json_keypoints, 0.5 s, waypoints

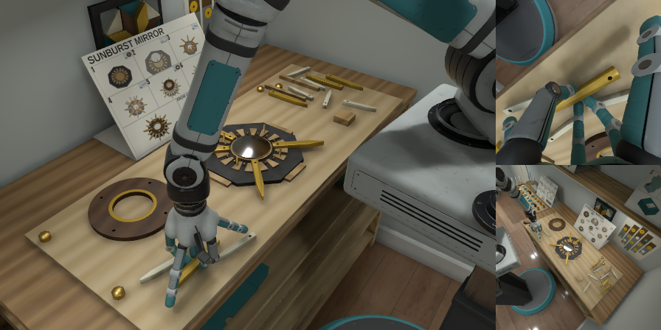R 389 349 31, 0 0 -100, 99 13 0, 19, tips 0 -16 148, 112 -36 130, 10 14 148, -10 15 147, -114 -37 128. Base. Camera -91 704 743, 54 -57 -62, -72 -69 1
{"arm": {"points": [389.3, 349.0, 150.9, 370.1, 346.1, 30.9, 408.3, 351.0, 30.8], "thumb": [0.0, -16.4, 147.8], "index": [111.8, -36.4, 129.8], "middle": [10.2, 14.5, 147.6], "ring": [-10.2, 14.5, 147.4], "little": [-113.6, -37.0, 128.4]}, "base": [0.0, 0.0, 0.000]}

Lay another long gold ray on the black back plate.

{"arm": {"points": [391.4, 336.5, 179.2, 379.3, 335.5, 59.3, 402.8, 336.2, 59.2], "thumb": [0.0, -12.5, 146.6], "index": [112.7, -37.1, 129.0], "middle": [9.9, 13.4, 146.4], "ring": [-9.5, 12.6, 146.8], "little": [-113.8, -37.2, 128.3]}}
